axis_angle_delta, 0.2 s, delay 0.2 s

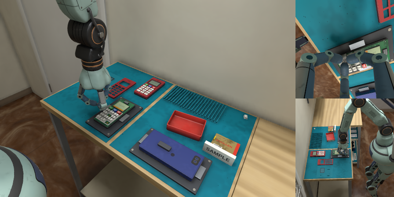R 351 36 52, 1 1 -100, 60 -80 0, 9, tips 0 -14 132, 11 6 132, -10 6 132. Base. Camera 34 -376 471, 66 44 -61, 58 -81 4

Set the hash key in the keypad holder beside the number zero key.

position: -2.4 -5.6 -1.1; rotation: -0.09 0.02 -1.00 6.7; gripper: 0.0; thumb: 0.0 0.6 -0.4; index: -0.8 -0.6 -0.6; middle: 0.8 -0.4 -0.5
base: 0.0 0.0 0.0
